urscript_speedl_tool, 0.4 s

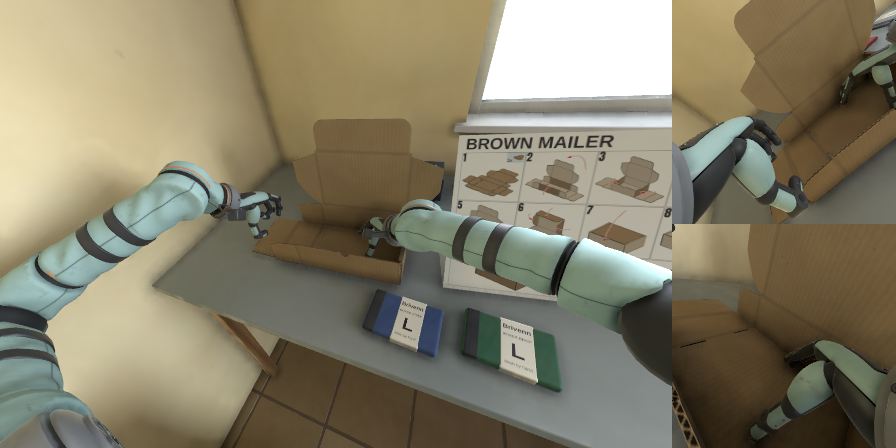R 17 440 415, -47 88 3, 0 -3 100, 81, tips 13 -11 103, 18 88 105, 3 90 105. L -184 337 404, 19 98 2, -34 9 -94, 31, tips 13 -9 91, 13 -70 92, 5 -37 62. Base. Head 29 28. Camera 458, -8 65 75, 99 13 0

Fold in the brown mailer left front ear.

speedl(in_tool([-0.012, -0.004, 0.023, 0.00, 0.00, 0.00]), a=5) # right
rq_move(1) # right
set_thumb([0.000, 0.000, 0.000]) # right
set_index([0.000, 0.000, 0.000]) # right
set_middle([0.000, 0.000, 0.000]) # right
speedl(in_tool([0.000, 0.001, -0.001, 0.00, 0.00, 0.00]), a=5) # left
rq_move(156) # left
set_thumb([0.000, 0.000, 0.000]) # left
set_index([0.000, 0.000, 0.000]) # left
set_middle([0.000, 0.000, 0.000]) # left
set_base([0.000, 0.000, 0.000])
set_head([0.00, 0.00])
